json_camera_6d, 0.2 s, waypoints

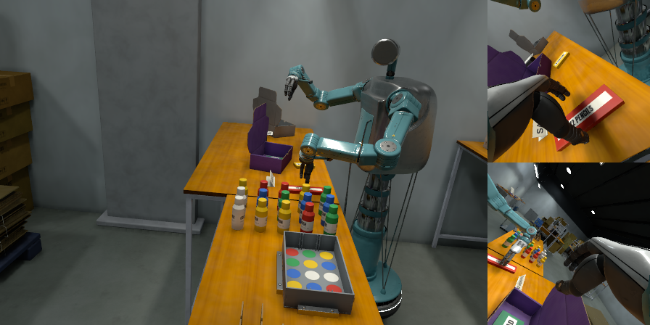R 230 -340 1863, -26 94 -23, -26 -29 -92, 34, tips 15 22 124, 21 71 125, 4 71 125. L 268 77 1597, -6 94 35, -4 35 -94, 84, tips 15 3 124, 21 -96 125, 4 -96 125. Base. Camera 658, 6 -94 -34
{"right": {"position": [0.230, -0.340, 1.863], "rotation": [0.931, 0.177, -0.318, -0.259, -0.291, -0.921], "gripper": 0.034, "thumb": [0.015, 0.022, 0.124], "index": [0.021, 0.071, 0.125], "middle": [0.004, 0.071, 0.125]}, "left": {"position": [0.268, 0.077, 1.597], "rotation": [0.998, 0.067, -0.013, -0.035, 0.346, -0.938], "gripper": 0.084, "thumb": [0.015, 0.003, 0.124], "index": [0.021, -0.096, 0.125], "middle": [0.004, -0.096, 0.125]}, "base": [0.000, 0.000, 0.000]}

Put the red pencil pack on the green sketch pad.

{"right": {"position": [0.230, -0.340, 1.863], "rotation": [0.931, 0.177, -0.318, -0.259, -0.292, -0.921], "gripper": 0.034, "thumb": [0.015, 0.022, 0.124], "index": [0.021, 0.071, 0.125], "middle": [0.004, 0.071, 0.125]}, "left": {"position": [0.265, 0.104, 1.607], "rotation": [0.997, 0.072, -0.011, -0.035, 0.339, -0.940], "gripper": 0.084, "thumb": [0.015, 0.003, 0.124], "index": [0.021, -0.097, 0.126], "middle": [0.004, -0.096, 0.125]}, "base": [0.000, 0.000, 0.000]}
